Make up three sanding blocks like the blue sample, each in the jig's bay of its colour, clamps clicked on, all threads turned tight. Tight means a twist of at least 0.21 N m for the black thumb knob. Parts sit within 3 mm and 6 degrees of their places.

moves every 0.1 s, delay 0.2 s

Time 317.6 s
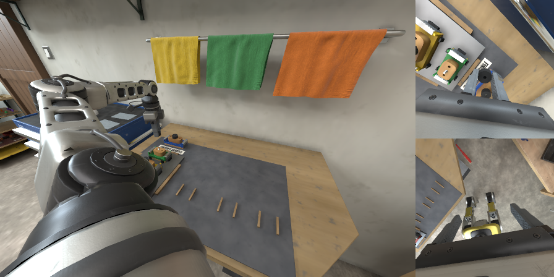C533 R567541239500600500556500417110e605506181 L443587393499600501491499600029e421524324 E556532

L512503465499486499500
L508508477499491499500
L504509489499495500500
L501507496
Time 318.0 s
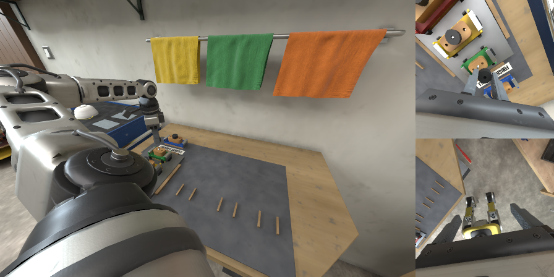C533 R567541239500600500556500417110e605506181 L450586374500600500465500594029e413518312 E556532

L500504500500499500500
L500502501
L500501500
hold
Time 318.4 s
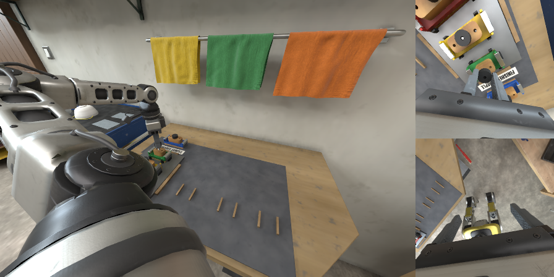C533 R567541239500600500556500417110e605506181 L450588372500600500462500592029e413518312 E556532

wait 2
L500501500
L499504500
L499506500
L500506501
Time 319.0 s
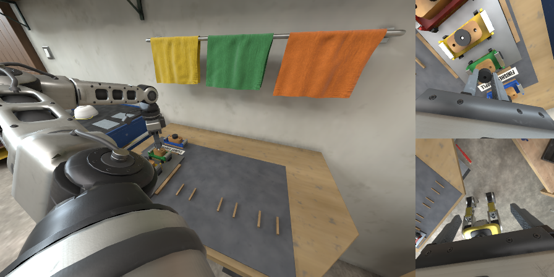C533 R567541239500600500556500417110e605506181 L450589372500600500462500592029e414518312 E556532

L500505501
L500505500
L500506499
L501506500500501500500
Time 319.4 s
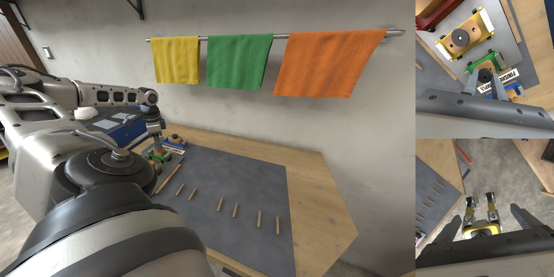C533 R567541239500600500556500417110e605506181 L450591372500600500462500592029e414518313 E556532

hold
L500502500
hold
hold
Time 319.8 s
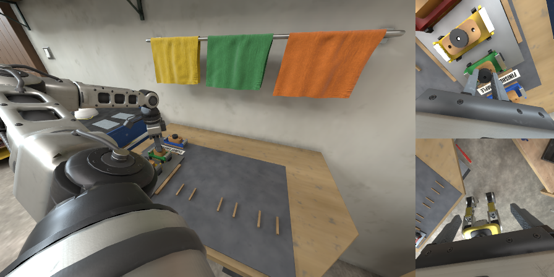C533 R567541239500600500556500417110e605506181 L450593372500600500462500593029e414518313 E556532

L500502500500523500500
L500502500500546500500
L500502500500555500500
L500502500500556500500e498507500
L500502500500557500500
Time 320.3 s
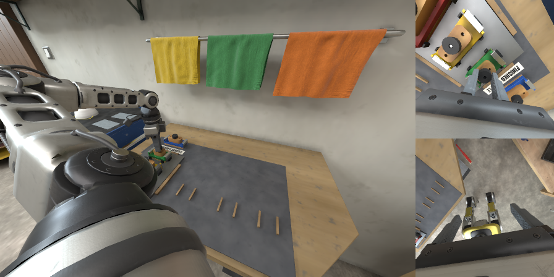C533 R567541239500600500556500417110e605506181 L450593372500600500504500600029e413519313 E556532

L500502500500557500500
L500502500500556500500
L500502500500556500500
L500502500500556500500e499506501
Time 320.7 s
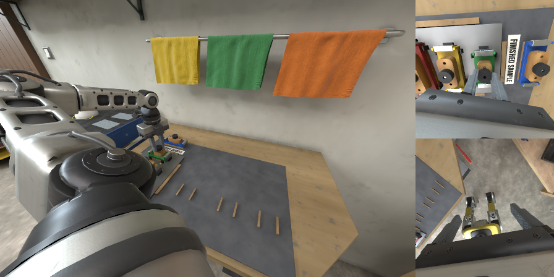C533 R567541239500600500556500417110e605506181 L450593372500600501570499571029e413521313 E556532

L500502500500556501500
L500502500500557501500
L500502500499557500500
L500502500499556500500e499506500
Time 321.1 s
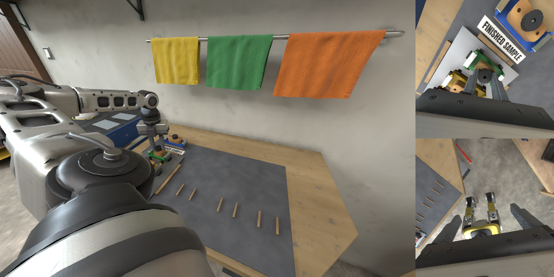C533 R567541239500600500556500417110e605507181 L450593372500600501600500497029e412523313 E556532

L500502500500556500500
L500502500500556500500
L500502500500556500500
L500502500500557500500
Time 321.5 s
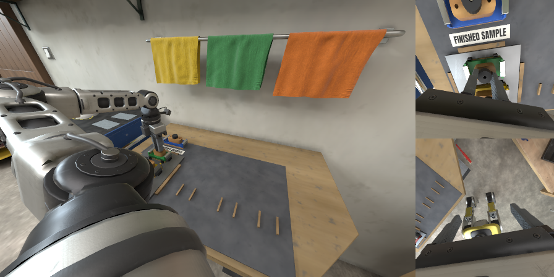C533 R568541239500600500556500417110e605506181 L450593372500600500556500417029e412524312 E556532

L500502500500557500500e499505500
L500502500500556500500
L500502500500556500500
L500502500500557500500
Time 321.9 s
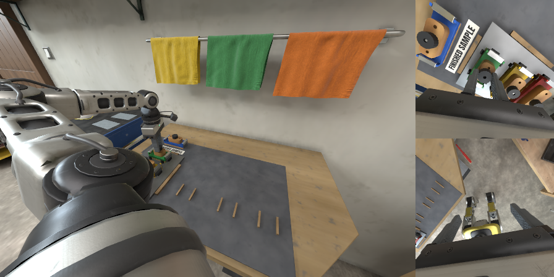C533 R567541239500600500556500417110e605506181 L450593372500600500486500401029e412525312 E556532

L500502500500557500500
L500502500500556500500e500505501
L500502500500556500500
L500502500500556500500
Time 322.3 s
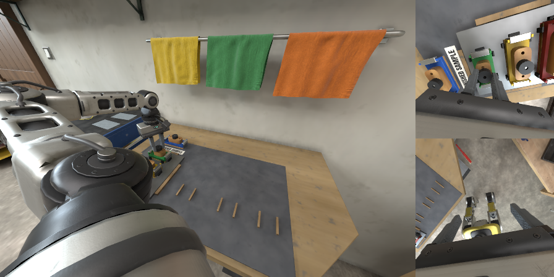C533 R567541239500600500556500417110e605506181 L450593372500600500417500444029e412526312 E556532

L500502500500553500500
L500502500500534500500
hold
hold
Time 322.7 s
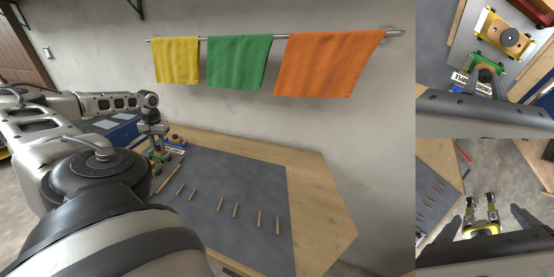C533 R567541239500600500556500417110e605506181 L450593372500600500404500527029e412526312 E556532

hold
L500500500
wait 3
L500500500500500500510
hold
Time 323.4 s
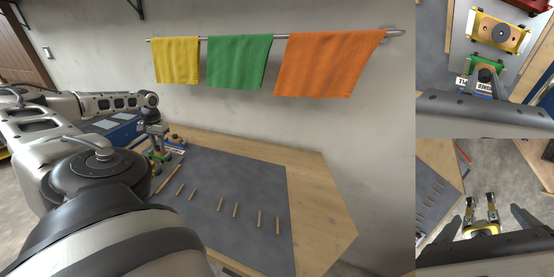C533 R567541239500600500556500417110e605506181 L450593372500600500405500531028e412526312 E556532

hold
hold
L500501500500492500500
L500501500500470500500
L500501500500452500500
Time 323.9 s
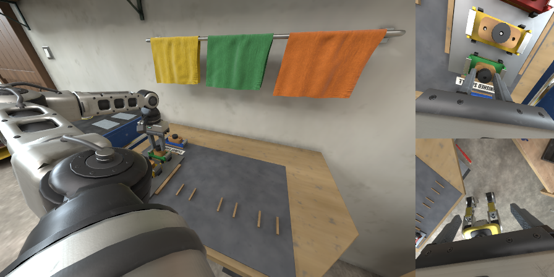C533 R567541239500600500556500417110e605506181 L450593372500600500405500531038e412526312 E556532

L500501500500446500500
L500500500500445500500e500499500
L500500500500444500500
L500500500500444500500
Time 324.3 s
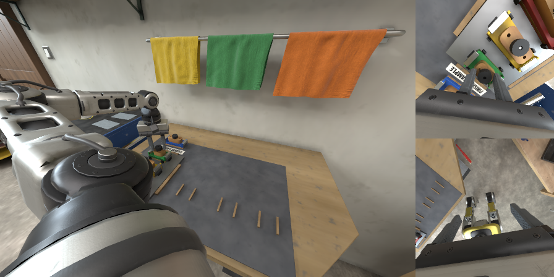C533 R567541239500600500556500417110e605506181 L450593372500600500404500472039e412525312 E556532

L500500500500444500500
L500500500500445500500e501499501
L500500500500445500500
L500500500500444500500
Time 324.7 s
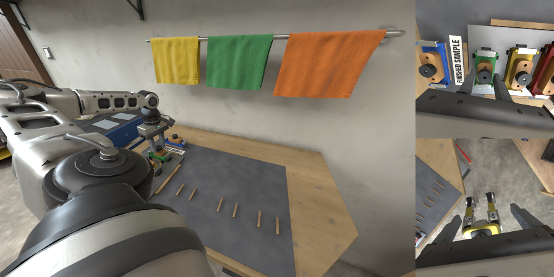C533 R567541239500600500556500417110e605507181 L450593372500600500466500406039e412524312 E556532

L500500500500444500500
L500500500500445500500e500500500
L500500500500445500500
L500500500500444500500
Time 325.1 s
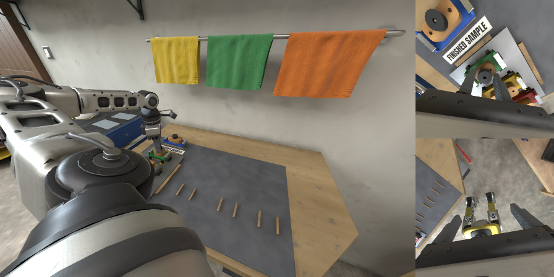C533 R567541239500600500556500417110e605506181 L450593372500600500547500412039e412523312 E556532

L500500500500444500500
L500500500500444500500
L500500500500445500500
L500500500500445500500e500499500
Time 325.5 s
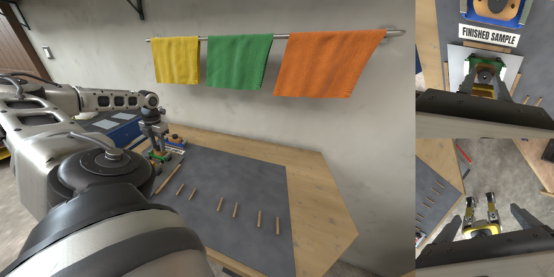C533 R567541239500600500556500417110e605506181 L450593372500600500597500475039e413521313 E556532

L500500500500444500500
L500500500500444500500
L500500500500445500500
L500500500500445500500
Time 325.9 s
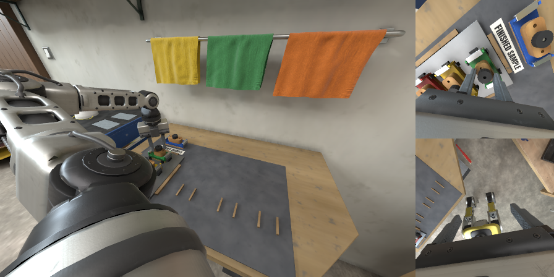C533 R567541239500600500556500417110e605506181 L450593372500600500583500555039e414520313 E556532

L500500500500444500500e501498500
L500500500501444500500
L500500500501444500500
L500500500500453500500
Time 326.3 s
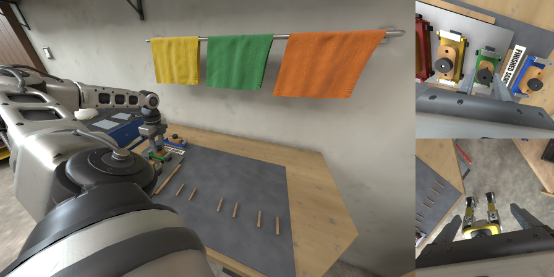C533 R568541239500600500556500417110e605506181 L450593372500600500515500599039e414518313 E556532

L500500500500475499500
hold
L500500500500499500500
hold
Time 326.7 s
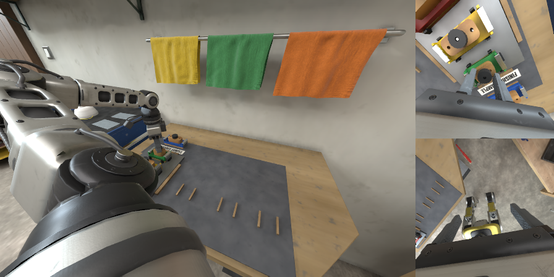C533 R567541239500600500556500417110e605506181 L450593372500600500462500593038e415516313 E556532

hold
L500500500500500500485
hold
hold
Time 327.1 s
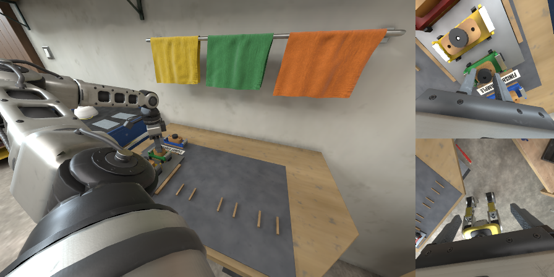C533 R567541239500600500556500417110e605506181 L450593372500600500462500592038e415516313 E556532

hold
L500500500500509500493
L500500500500530500504
L500500500500548500500
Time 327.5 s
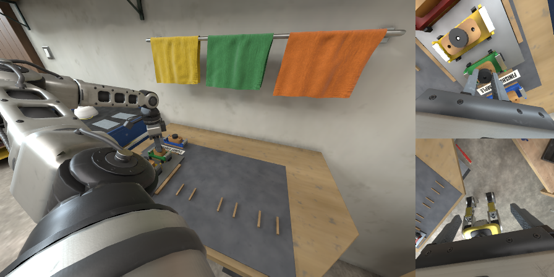C533 R567541239500600500556500417110e605506181 L450593372500600500463500593029e415516313 E556532

L500500500500555500500e497507499
L500500500500556500500
L500500500500556500500
L500500500500555500500
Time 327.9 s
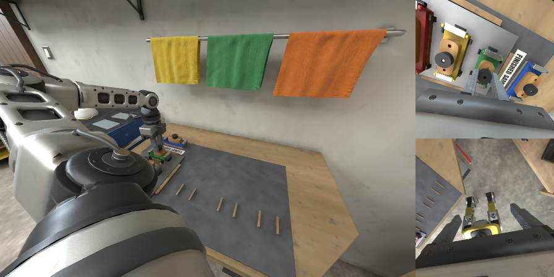C533 R567541239500600500556500417110e605506181 L450593372500600500532500595029e414518313 E556532

L500500500500555500500
L500500500500556500500e498505499
L500500500500556500500
L500500500500556500500
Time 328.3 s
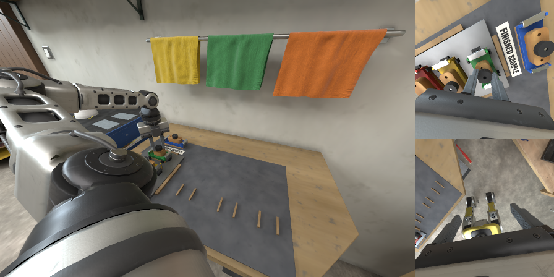C533 R567541239500600500556500417110e605506181 L450593372500600500591500541029e413519313 E556532

L500500500500556500500
L500500500500555500500e498506499
L500500500500555500500
L500500500500556500500
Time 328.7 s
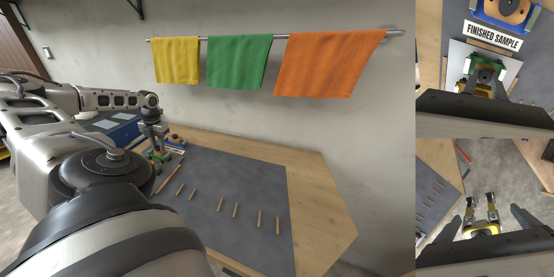C533 R567541239500600500556500417110e605506181 L450593372500600500591500459029e413521313 E556532

L500500500500556500500
L500500500500556500500
L500500500500556500500
L500500500500555500500e499505500
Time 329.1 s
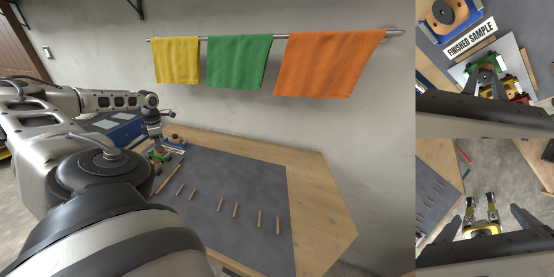C533 R567541239500600500556500417110e605506181 L450593372500600500521500402029e412523313 E556532

L500500500500555500500
L500500500500556500500
L500500500500556500500
L500500500500556500500e499506500
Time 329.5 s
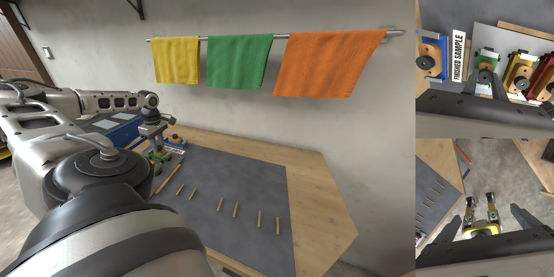C533 R567541239500600500556500417110e605506181 L450593372500600500442500419029e412524313 E556532

L500500500500556500500
L500500500500556500500
L500500500500555500500
L500500500500547500500
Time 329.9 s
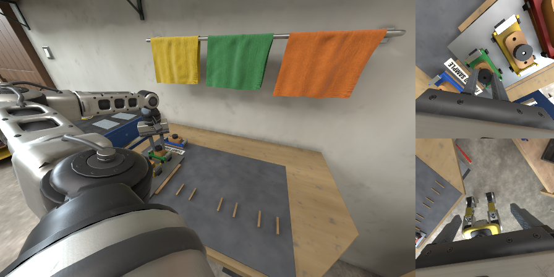C533 R567541239500600500556500417110e605506181 L450593372500600500401500489029e412526312 E556532

L500500500500526500500
hold
hold
L500500500500500500510
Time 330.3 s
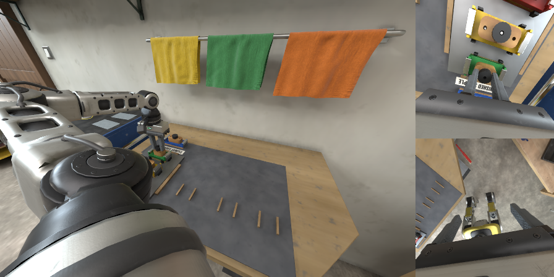C533 R567541239500600500556500417110e605506181 L450593372500600500405500532029e412526312 E556532

L500500500500500500509
L500500500500498500500
L500499500500481500500
L500499500500459500500e499502499
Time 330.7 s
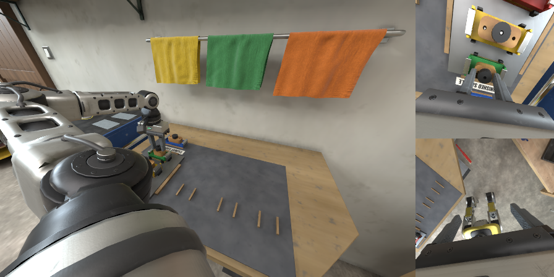C533 R567541239500600500556500417110e605506181 L450593372500600500405500531038e412526312 E556532

L500500500500448500500
L500501500500445500500
L500500500500444500500
L500500500500444500500
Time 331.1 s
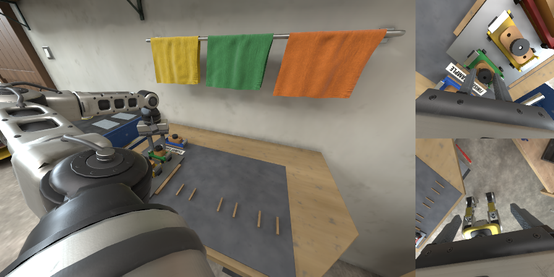C533 R567541239500600500556500417110e605506181 L450593372500600500404500472038e412526312 E556532

L500500500500445500500
L500500500500445500500e500499500
L500500500500444500500
L500500500500444500500
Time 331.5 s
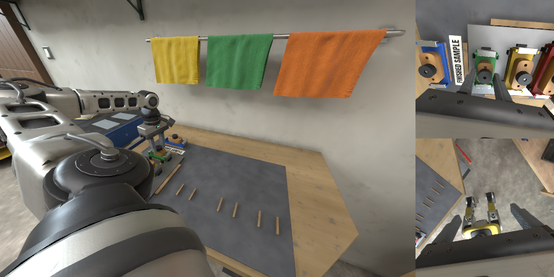C533 R567541239500600500556500417110e605506181 L450593372500600500456500410038e412524313 E556532

L500500500500445500500
L500500500500445500500e500498499
L500500500500444500500
L500500500500444500500
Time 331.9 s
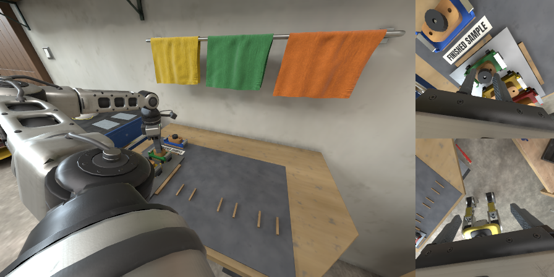C533 R567541239500600500556500417110e605506181 L450593372500600500547500411038e412523313 E556532

L500500500500444500500
L500500500500445500500e500499500
L500500500500445500500
L500500500500444500500
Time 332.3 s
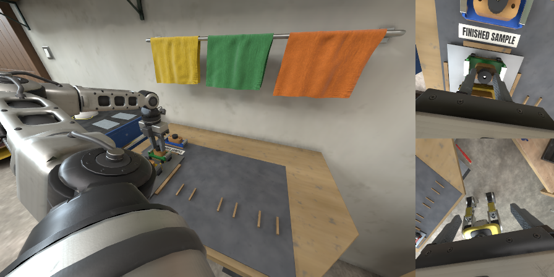C533 R567541239500600500556500417110e605506181 L450593372500600500594500466038e413521313 E556532

L500500500500444500500
L500499500500444500500
L500500500500445500500e500498499
L500500500500445500500
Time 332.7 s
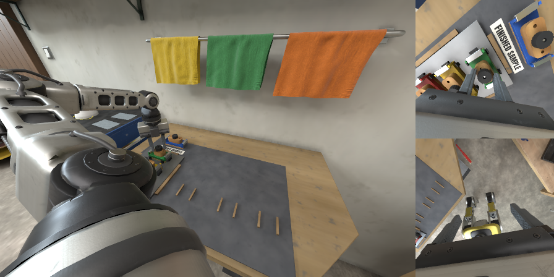C533 R567541239500600500556500417110e605506181 L450593372500600500589500546038e413520313 E556532

L500500500500444500500
L500500500501444500500
L501500500501445500500
L500500500500446500500e501499501
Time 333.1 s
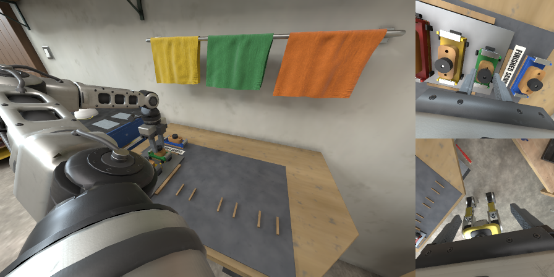C533 R567541239500600500556500417110e605506181 L450593372500600500525500597038e414518313 E556532

L500500500500463500500
L500500500500485500500
hold
hold
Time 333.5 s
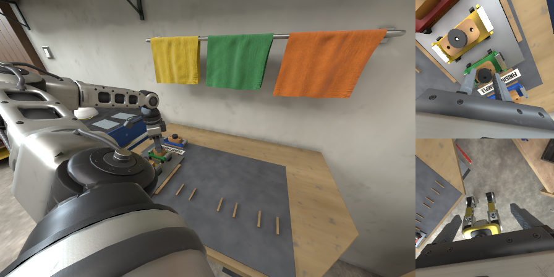C533 R567541239500600500556500417110e605506181 L450593372500600500463500593038e414517313 E556532

L500500500500501500485
hold
hold
hold
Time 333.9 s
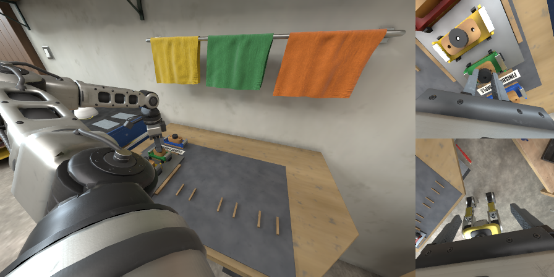C533 R567541239500600500556500417110e605506181 L450593372500600500462500593029e414517313 E556532

L500500500500501500494
L500500500500518500500
L500500500500541500500
L500500500500553500500
L500500500500555500500
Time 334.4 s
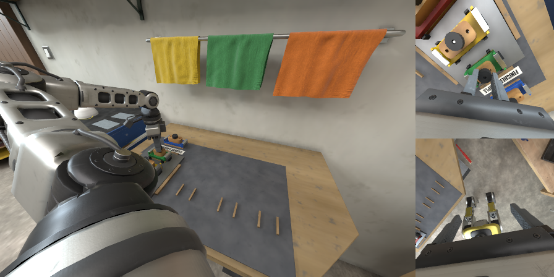C533 R567541239500600500556500417110e605506181 L450593372500600500491500600029e414517313 E556532

L500500500500555500500
L500500500500556500500
L500500500500556500500e498507500
L500500500500556500500
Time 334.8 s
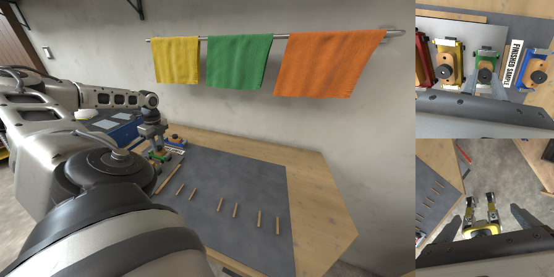C533 R567541239500600500556500417110e605506181 L450593372500600501567500574029e414519313 E556532

L500500500500556500500
L500500500500555500500
L500500500500555500500
L500500500500556500500e499505500
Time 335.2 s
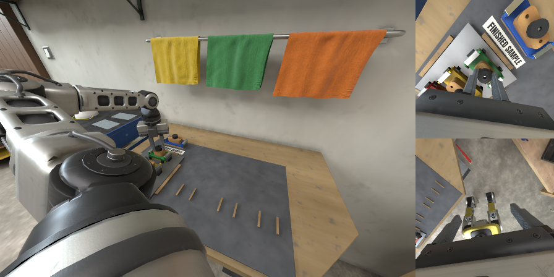C533 R567541239500600500556500417110e605506181 L450593372500600501600500500029e413521313 E556532

L500500500500556501500
L500500500500556501500
L500500500500556500500
L500500500500555500500e498506499
